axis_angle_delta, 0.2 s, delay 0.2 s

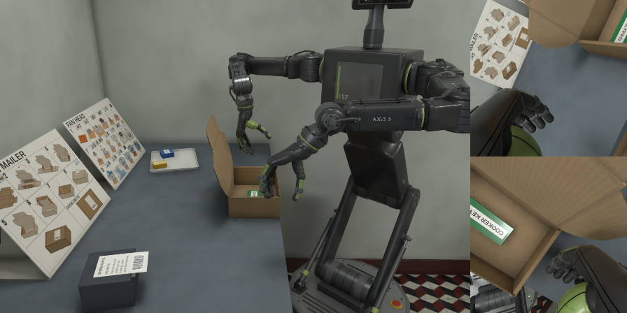R 297 -261 159, -46 53 -71, 46 -54 -70, 71, tips 15 4 124, 21 90 125, 5 90 125, -13 91 122, -27 90 109. L 592 81 183, 25 14 -96, -34 94 5, 50, tips 15 -14 124, 21 -79 125, 4 -79 125, -12 -80 121, -27 -82 109. Base. Camera 1247 587 605, -65 -67 -36, -71 70 -2

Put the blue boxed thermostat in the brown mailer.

right position: -2.7 -7.8 0.3; rotation: 0.76 0.65 0.03 13.9; thumb: 0.0 -0.1 0.0; index: 0.0 0.1 0.0; middle: 0.0 0.0 0.0; ring: 0.0 0.0 0.0; little: -0.1 0.3 -0.1
left position: 0.0 0.0 0.0; gripper: 5.0; thumb: 0.0 0.0 0.0; index: 0.0 0.0 0.0; middle: 0.0 0.0 0.0
base: 0.0 0.0 0.0
